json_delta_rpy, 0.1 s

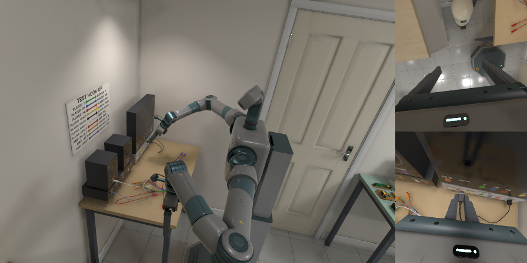R 693 -377 984, 55 4 -84, 6 -100 -1, 18. L 332 421 1116, 0 0 -100, 0 -100 0, 128. Base. Camera 209 1126 1918, 8 -88 -46, -98 -16 13

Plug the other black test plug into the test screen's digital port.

{"right": {"position": {"x": 5.9, "y": 0.4, "z": -6.9}, "grip": 0.00}, "left": {"position": {"x": 0.3, "y": 0.3, "z": -0.2}}}
